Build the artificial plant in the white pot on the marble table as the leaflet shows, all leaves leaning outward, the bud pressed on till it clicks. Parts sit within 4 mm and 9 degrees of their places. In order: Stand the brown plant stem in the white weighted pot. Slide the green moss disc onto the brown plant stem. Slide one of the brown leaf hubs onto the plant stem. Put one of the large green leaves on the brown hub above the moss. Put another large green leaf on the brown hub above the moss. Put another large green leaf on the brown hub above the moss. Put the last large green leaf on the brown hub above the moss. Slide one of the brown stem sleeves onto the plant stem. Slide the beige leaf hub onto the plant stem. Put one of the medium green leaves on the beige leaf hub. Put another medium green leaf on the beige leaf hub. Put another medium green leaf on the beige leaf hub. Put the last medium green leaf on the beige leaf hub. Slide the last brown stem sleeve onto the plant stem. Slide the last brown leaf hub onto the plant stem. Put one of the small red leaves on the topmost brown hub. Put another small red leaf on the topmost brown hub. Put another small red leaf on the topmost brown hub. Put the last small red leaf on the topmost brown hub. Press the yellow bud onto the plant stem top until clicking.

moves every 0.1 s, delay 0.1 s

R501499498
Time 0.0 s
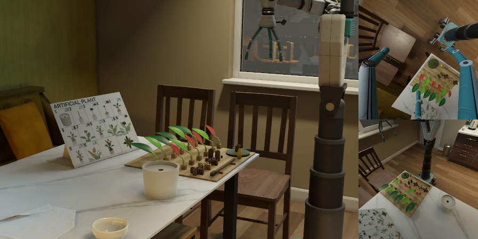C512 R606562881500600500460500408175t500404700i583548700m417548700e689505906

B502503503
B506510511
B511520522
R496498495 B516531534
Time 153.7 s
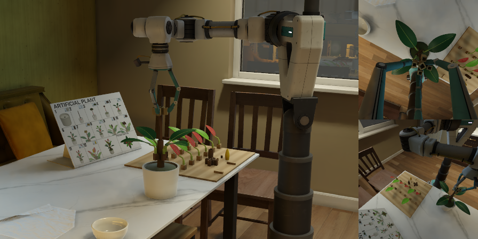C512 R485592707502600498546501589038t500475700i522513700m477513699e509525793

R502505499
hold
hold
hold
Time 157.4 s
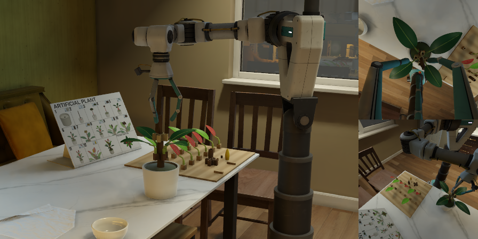C512 R486598706501600498547501588059t500465700i531518700m469518700e509528793

R503474502
R505483508500501500500
R509489517500504500500
R513495526500508500500t500506500i495497500m505497500
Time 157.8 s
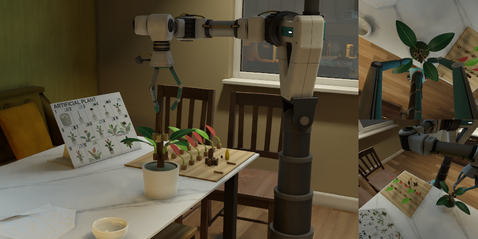C512 R487589709501600498548501588059t500465700i531518700m469518700e511523795

R516499534499512500500t500512500i490494500m510494500
R519502540499516500500t500513500i489494500m511494500
R521505545498520499500t500513500i489493500m511494500e534501548
R523507549498522499500t500502499i498499499m502499499
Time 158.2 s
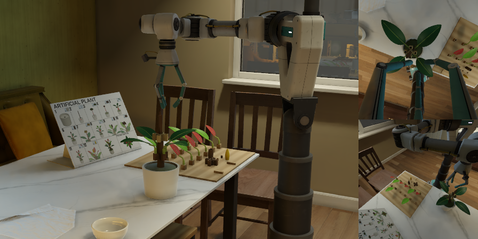C512 R492590722501600496562502578031t500479700i519511700m481511700e519524808

R524508552498523499500t500506498i493496498m507496498
R525510554498524499500t500503500i498499500m502498500
R525512555498524499500i497498501m503498501
R525513555498524499500t500502501i498499501m502499501
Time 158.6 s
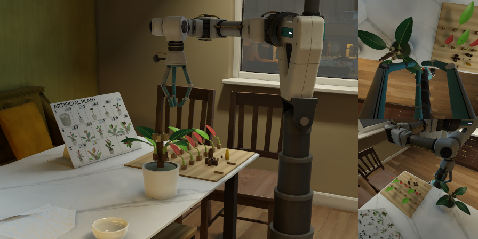C512 R500593740500600493582504558021t500484699i515509699m485509699e535525826

R525514555498524498500t500503499i496497499m504498499
R525514555498524498500t500508498i490494497m510495497
R526516555498524498500t500501500i498499500m502499500
R526516556498524498500t500498501i502501501m498501501
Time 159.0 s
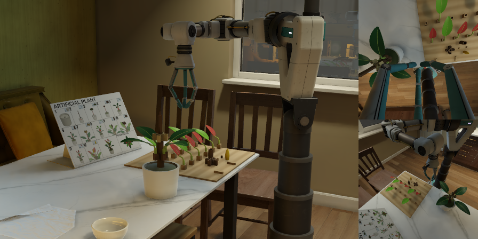C512 R507598757500600491593504536008t500490698i509505698m491505698e551525837

R526517556498524498500
R525518555498524498500
R525519555498524498500
R525521555498524498500
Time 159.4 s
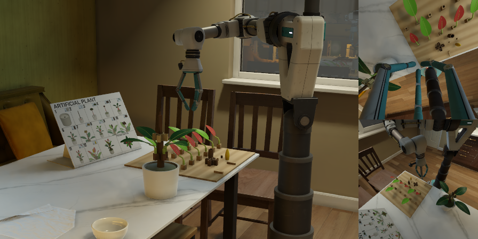C512 R516605779499599488600502504016t500486699i512507699m488507699e582522847

R525521555498524497500
R525522555498524497500e557487501
R525523554497524497500e553491498
R524524554497524497500
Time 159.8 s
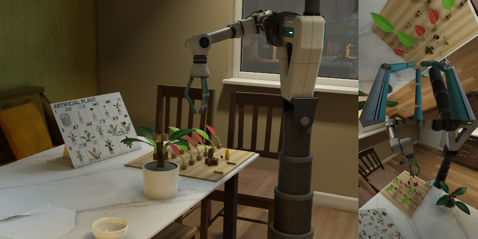C512 R524613798498599485597498476016t500486699i512507699m488507699e602517848

R524525553497524497500
R524526552498524497500
R524528552498524497500
R523529551498524496500e520499496
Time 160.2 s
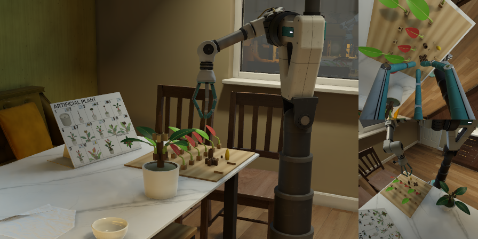C512 R532622816497598482586493450016t500486699i512507699m488507699e614514846

R523530550497524496500
R521532548497523496500
R521534546497523496500
R519537543498521496500
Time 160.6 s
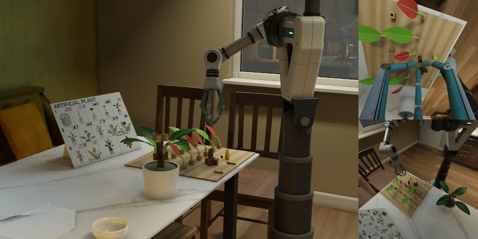C512 R538632831497598479571487431016t500486699i512507699m488507699e618515846

R517538539499518497500
R514535533500513498500e490513503
R511529524500508499500e490513503
R507520515e493512502
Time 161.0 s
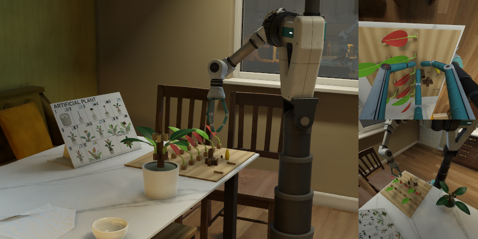C512 R544646845496597477554483418016t500486699i512507699m488507699e615518846

Re494508501
hold
R501499499
hold
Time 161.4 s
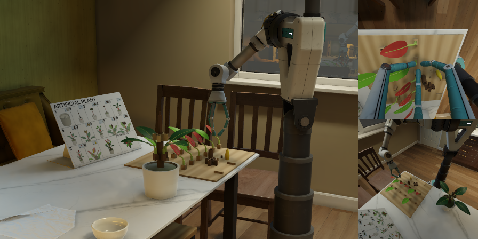C512 R545649847496597477553483417016t500486699i512507699m488507699e615519846

hold
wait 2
R500498498
R500498497
hold
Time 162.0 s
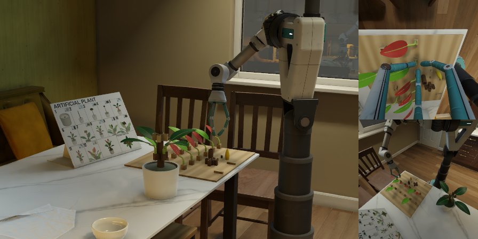C512 R545649847496597478553483417016t500486699i512507699m488507699e615519846

hold
hold
R499505496
R497512494500501500500
R496519492
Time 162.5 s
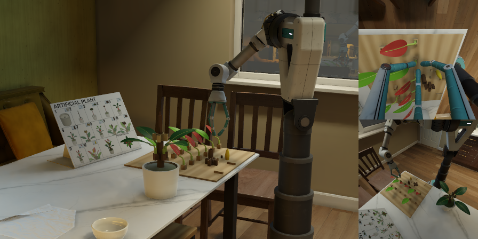C512 R545650846496597478553483417016t500486699i512507699m488507699e613520847

R495521491
R495519492
R495516494500501500500
R495512496
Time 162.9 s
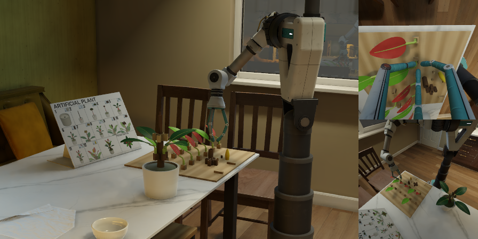C512 R543657844496597477553483417016t500486699i512507699m488507699e608522847

R496510497500500500500
R497506498
R498503498e489501502
Re491498501
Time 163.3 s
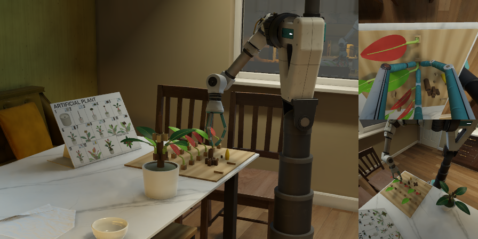C512 R542661843496597477552483417016t500486699i512507699m488507699e604523848

hold
hold
Rt500503500i498499500m502499500
Rt500505500i496498500m504498500
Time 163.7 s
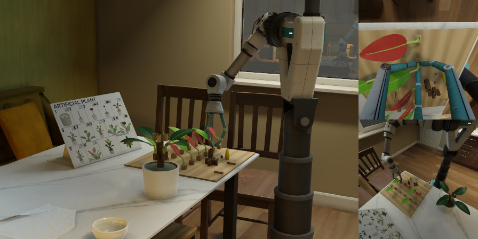C512 R541661843496597477552483417016t500486699i512507699m488507699e603522848

Rt500505500
Rt500505500i496498500m504498500
Rt500501500i496498500m504498500
Ri500499500m504497500
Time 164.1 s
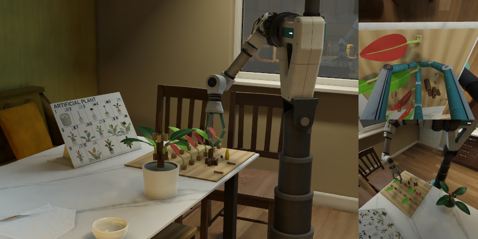C512 R541661843496597477552483417007t500491700i509505700m491505700e603522848

Rt500504498i495497498m504497498
Rt500510497i490494496m508495496
Rt500508498i492496497m505497497
R500496499t500506498
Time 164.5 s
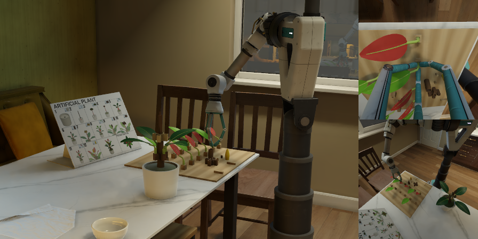C512 R541661843496597477552483417005t500492699i508505700m493504699e603522848

R500493499i493495497m506496498
R501489498m506496497
R501486498
R501483499
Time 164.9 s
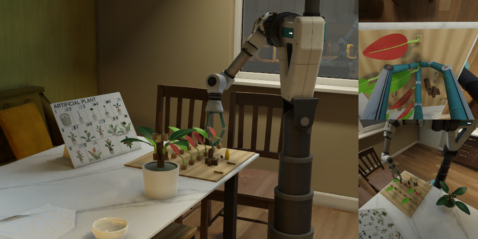C512 R541659843496597477553483417005t500492699i508505700m493505699e604522848

R500482499
R500483498
R500486498
R501491499
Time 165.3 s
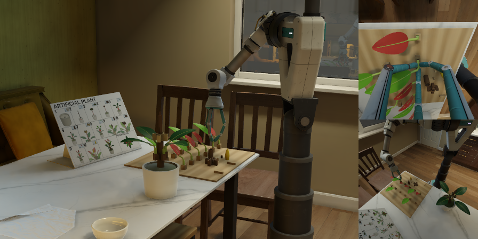C512 R541654843496597477553483417005t500492699i508505699m493505699e608519847

hold
hold
hold
R500491492500498500500t500506498i492494496
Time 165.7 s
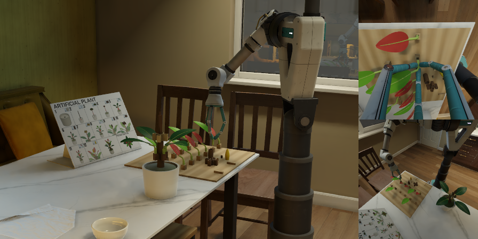C512 R541652843496597477552483417005t500492699i508505699m493505699e608519847

R500484484501496500500m507496497
R500478474502491502500e510494498
R501477467502486503500e511493498
R501478463503480504500e509494498
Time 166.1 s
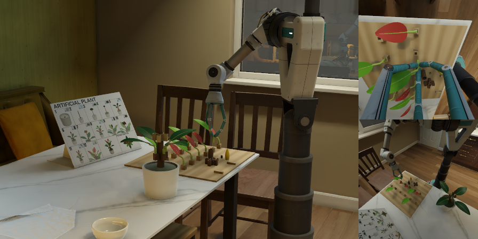C512 R541648838496598478558485420004t500492699i508505699m493505699e610517847

R500479463503478504500e508496498
R499481463504476504500
R499481464504476504500
R499481463504476504500
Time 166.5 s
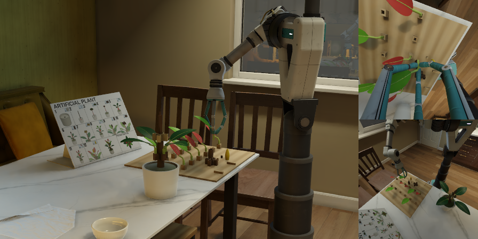C512 R541641826496598482577491437004t500492699i508505699m493505699e614514846

R499482462503476503500
R498482462503476503500
R498482462503476503500
R497483462503476503500e493502502
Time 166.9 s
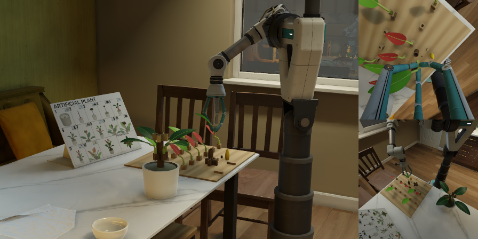C512 R541635812497599485593498464004t500492699i508505699m493505699e613512846

R497483461503476502500e491505503
R496483461503476502500
R495483461504475502500
R495483461504475502500
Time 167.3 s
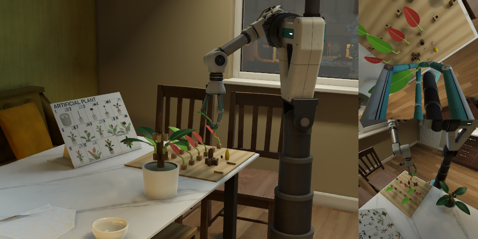C512 R540629800498599489600501492004t500492699i508505699m493505699e609514847

R495483461503476502500
R494483461503476501500
R493483461503476501500i492494497m506495498
R493483460503476501500
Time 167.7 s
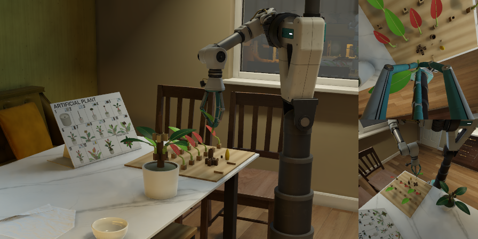C512 R538624787499600492598503521004t500492699i508505699m493505699e599517848

R492483461503475501500
R492483461503475501500
R491484461503476501500
R490484461503476501500
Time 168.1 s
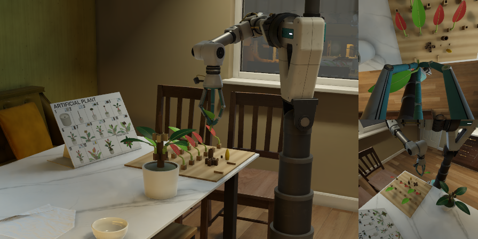C512 R535618774499600496587503549004t500492699i508505699m493504699e584522847

R489484462503476500500
R488484462504475500500
R488484462504476500500
R488484462503476500500e448510480
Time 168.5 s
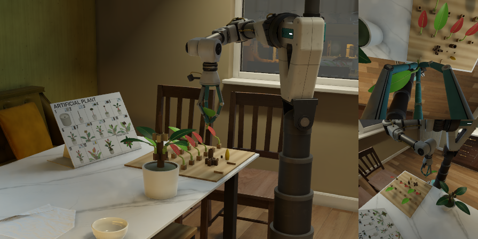C512 R531613762500600500570500572004t500492699i508505699m493504699e564529842

R487484462503476499500e447507476
R486485463503476499500
R485485463503475499500
R485485464503475499500
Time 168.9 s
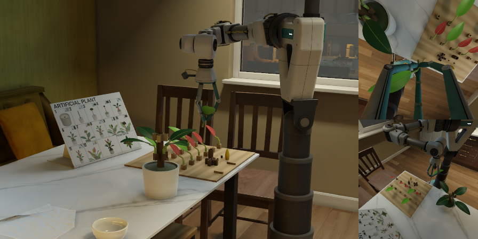C512 R526608750500600504546497588004t500492699i508505699m493504699e545531833

R484485464503476499500
R483486465503476498500
R482486465503476498500
R482487465502476498500
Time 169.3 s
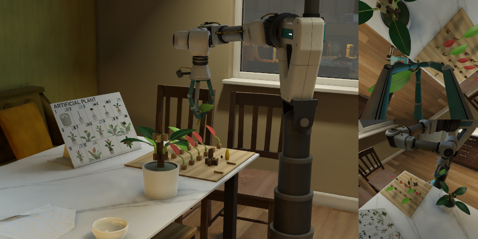C512 R520604740501600507523493597004t500492699i508505699m493504699e533532823

R481486466502476498500
R481487466502476498500
R480487467503475497500
R479488467503475497500e475492466
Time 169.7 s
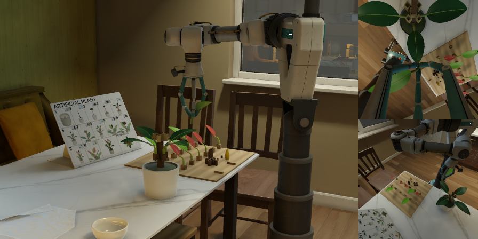C512 R513599727501599511490490599004t500492699i508505699m493504699e518531807

R479489468503476497500i493493497m507497497e477490465
R478489469502476497500
R478490470502476497500
R477490471502476497500e484483467
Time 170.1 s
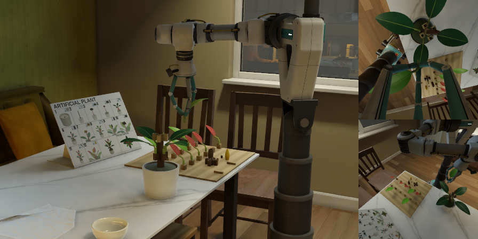C512 R505596717502599514462488592004t500492699i509504699m494505699e510528794

R477492471502476496500e485481466
R477493472502477496500i491494496m505495498e487483468
R477495474502478496500
R484496482501485498500
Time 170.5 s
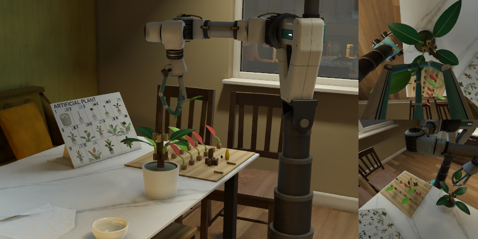C512 R497594708503598518438488577004t500492699i508504699m493504699e505522783

hold
hold
hold
hold
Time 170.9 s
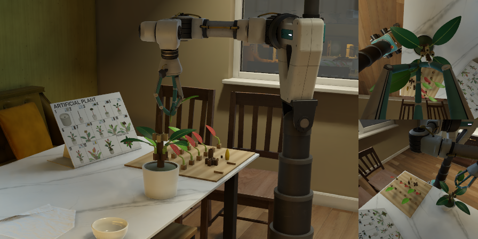C512 R494593706502598518433488573004t500492699i508504699m493504699e504522780

hold
R501499499501500500500
R500499498501499500500
R493502493501495499500
R486505488501492498500
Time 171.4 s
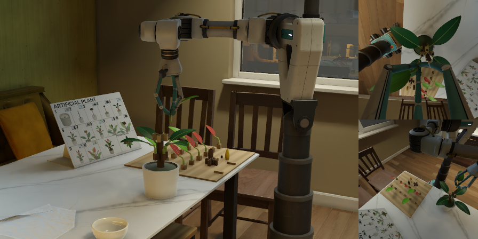C512 R494594705502598519431488572004t500492699i508504699m493504699e504522779

R486512492501492498500
R491518500501494499500
R498522509i492495497
R502521513
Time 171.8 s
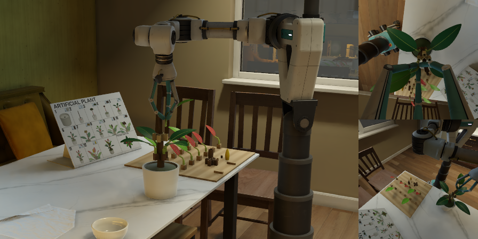C512 R490598704503598520426488566004t500492699i508504699m493504699e503523776

R502515510
R502508506
hold
hold
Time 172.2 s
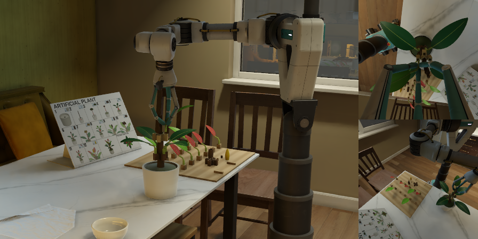C512 R490603707502598520426488566004t500492699i508504699m493504699e504526780

hold
R501499499
hold
hold
R502499500
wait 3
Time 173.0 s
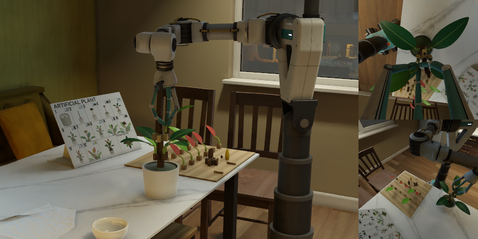C512 R490603708502598520426488566004t500492699i508504699m493504699e504527780

hold
R501500498500501500500
R501502497500503499500t501507498m505495498
R502504497500504499500
R502505497
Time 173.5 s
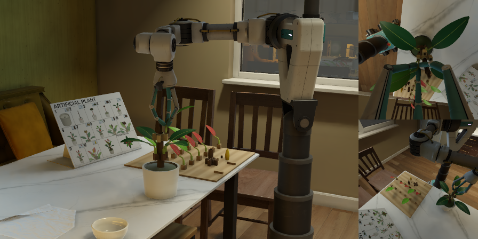C512 R490604707503598520427489567004t500492699i508504699m493504699e504527780

R502505498
R501505499
R501506499
R501506499
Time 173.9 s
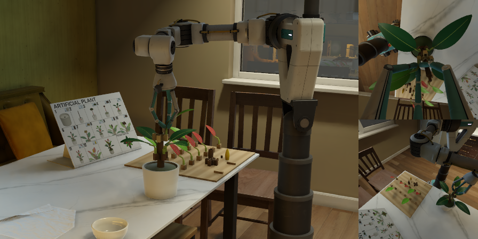C512 R490606707504598520428489569004t500492699i508504699m493504699e504528779

R501506499
R501506499
R501506500
R501506500
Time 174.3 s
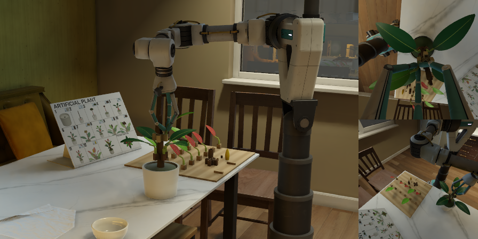C512 R490609707504598520428489569004t500492699i508504699m493504699e504529779

R501504500
R501502499
hold
hold
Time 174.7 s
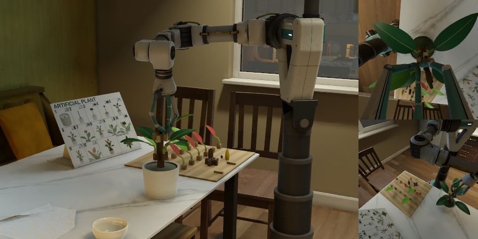C512 R490610707504598520428489569004t500492699i508504699m493504699e504530779

R501499499
hold
Rt500505498i494495498m504497498
Rt500502499i498498499m501499499
Rt500499500i501500500m499500500
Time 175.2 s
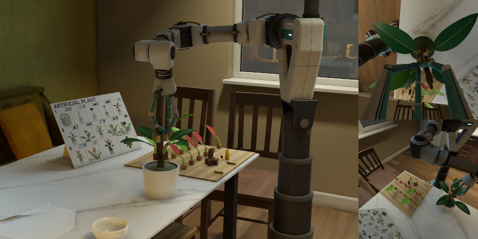C512 R490610707504598520428489569004t500492699i508504699m493504699e504530779

Rt500499500i501501500m499501500
Rt500498500i502501500m498501500
Rt500498500i502501500m498501500
Rt500497500i503502500m497501500
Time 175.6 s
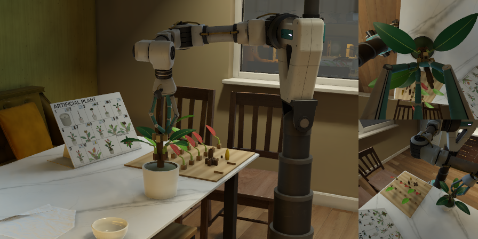C512 R490610707504598520428489569009t500490700i510505699m491505699e504530779

Rt500497500i501501500m498501500
hold
Rm499501500
R501498499i501500500
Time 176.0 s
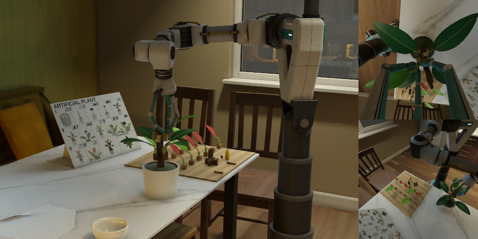C512 R490610707504598520428489569014t500486700i511507699m488506699e504530779

R500494497
R499488496
R499483493
R500481490
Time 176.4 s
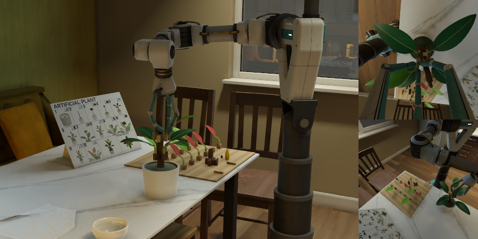C512 R490609707504598520428489569015t500486700i512507699m488507699e504530779

R501477485
R503473480
R505468481
R508467486500501500500e497476490
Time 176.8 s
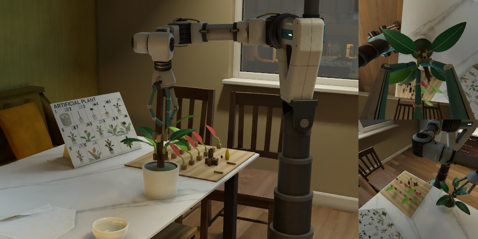C512 R490600702504598520428489569015t500486700i512507699m488507699e503525774

R511469502500502500500
R514474520500503499500e507475523
R517484540500504499500
R518493554500504498500
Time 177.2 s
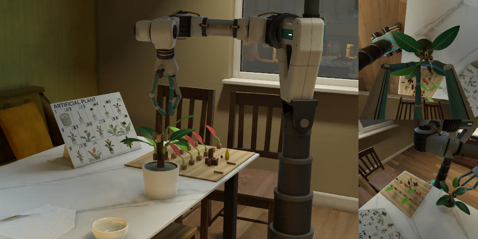C512 R493592702504598520429489570015t500486700i512507699m488507699e503519775

R519504562500505498500
R518511565500504498500
R517518564500504498500
R517523563500504498500
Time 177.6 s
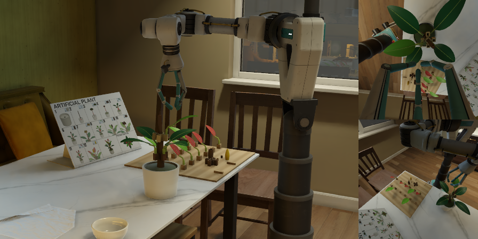C512 R499592725507598519433491574015t500486700i512507699m488507699e513519800

R516527560500505498500
R515531559
R515535557501504499500
R514538555501504499500e543511543
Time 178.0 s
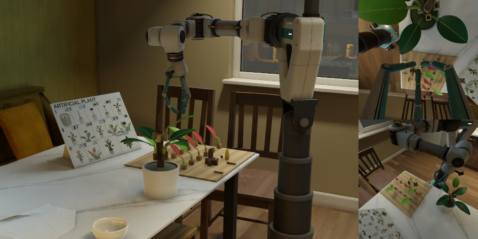C512 R503601743510598518436493577015t500486700i512507699m488507699e523523814

R514541553501504499500
R513544551500504498500
R513547549500504498500
R512549547500504499500
